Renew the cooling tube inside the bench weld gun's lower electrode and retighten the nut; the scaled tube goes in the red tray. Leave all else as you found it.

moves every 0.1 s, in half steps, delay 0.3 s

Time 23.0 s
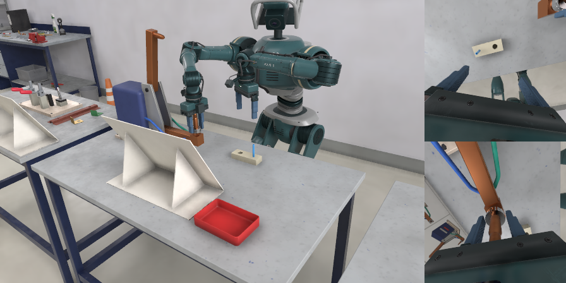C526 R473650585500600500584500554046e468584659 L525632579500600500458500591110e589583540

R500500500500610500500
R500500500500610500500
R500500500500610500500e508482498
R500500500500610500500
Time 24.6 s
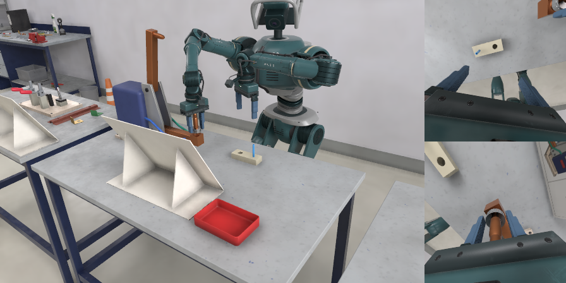C526 R473650585500600500410500455046e476570656 L525632579500600500458500591110e589583540

R500500500500500500500
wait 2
R500500500500454500460
R500500500500408500460
R500500500500390500460
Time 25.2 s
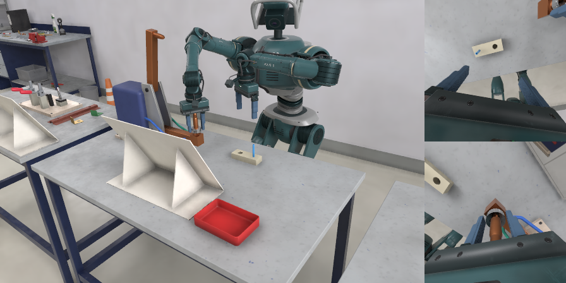C526 R473650585500600500406500465046e477570656 L525632579500600500458500591110e589583540

R500500500500390500490
R498500500500390500490
R498500498500390500490
R498500498500390500500
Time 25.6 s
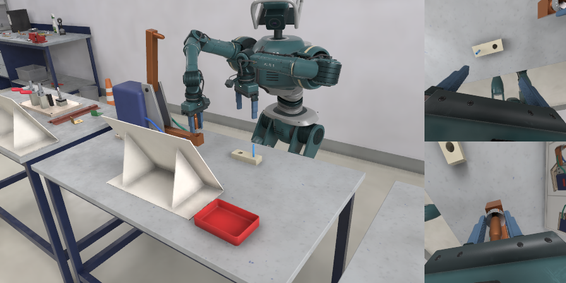C526 R473650585500600500454500411039e474573657 L525632579500600500458500591110e589583540

R497500497500390500500e494512501
R497500497500390500500
R497500497500390502500
R497500495498390502500
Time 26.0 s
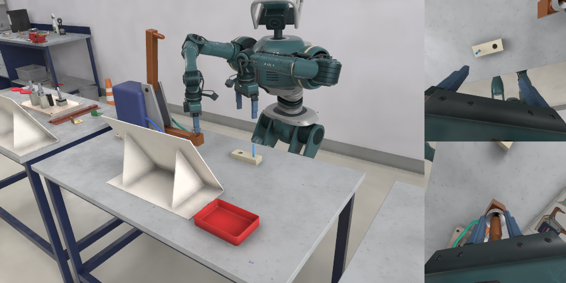C526 R474650586501600500533500406039e471577659 L525632579500600500458500591110e589583540

R499500494498390500500
R499500494498390500500
R501500494498390500500
R500500492498390500500
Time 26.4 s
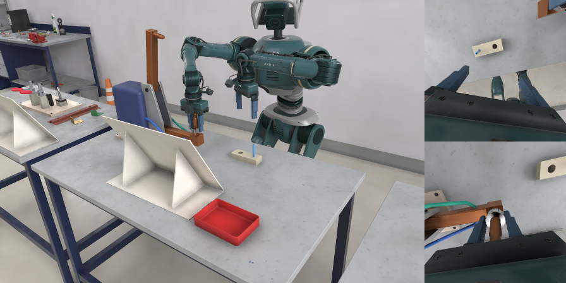C526 R473650586500600501592500460039e469580659 L525632579500600500458500591110e589583540

R501500494498390500500
R503500493498390498500
R503500493498388498500e500504498
R505500493498390498500
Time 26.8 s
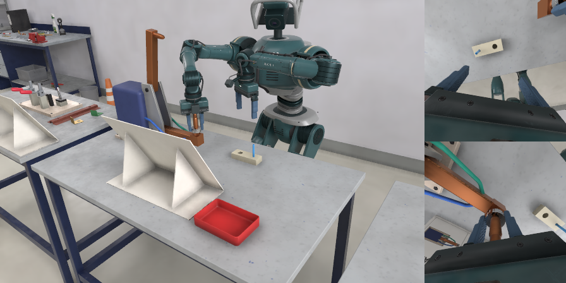C526 R473650586500600501592500539039e468583660 L524632579500600500458500591110e589583540

R505500493500390500500
R505500495500388500500
R505500495500390498500
R505500497500390498500
